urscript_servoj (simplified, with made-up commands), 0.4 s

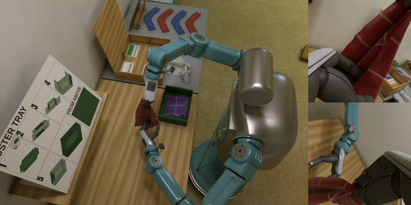R joints 115 2 -73 63 102 -76 -41, 537 95 367, 31 -2 -95, -16 98 -7, 0, tips 13 46 123, 22 50 125, 1 50 127. L joints 53 60 -56 107 132 -28 12, 491 117 196, -24 -93 -28, -97 25 0, 25, tips 15 -27 125, 21 -66 125, 4 -67 125. Torso joints 253. Base. Camera 360 612 1256, 13 -50 -85, -97 -25 0
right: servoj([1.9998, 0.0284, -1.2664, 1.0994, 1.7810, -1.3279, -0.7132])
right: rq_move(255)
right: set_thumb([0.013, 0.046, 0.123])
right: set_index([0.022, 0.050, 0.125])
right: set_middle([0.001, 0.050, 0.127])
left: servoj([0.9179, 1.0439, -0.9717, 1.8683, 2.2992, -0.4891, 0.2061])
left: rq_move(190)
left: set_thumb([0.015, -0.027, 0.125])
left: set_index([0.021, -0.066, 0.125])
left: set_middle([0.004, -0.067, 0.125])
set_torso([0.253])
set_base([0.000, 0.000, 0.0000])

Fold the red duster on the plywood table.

right: servoj([2.0000, 0.0279, -1.2662, 1.0986, 1.7816, -1.3287, -0.7143])
right: set_thumb([0.019, 0.070, 0.110])
right: set_index([0.019, 0.030, 0.116])
right: set_middle([0.005, 0.037, 0.120])
left: servoj([0.9245, 1.0280, -0.9769, 1.8528, 2.2917, -0.4913, 0.2082])
left: rq_move(231)
left: set_thumb([0.015, -0.036, 0.125])
left: set_index([0.021, -0.058, 0.125])
left: set_middle([0.004, -0.059, 0.125])
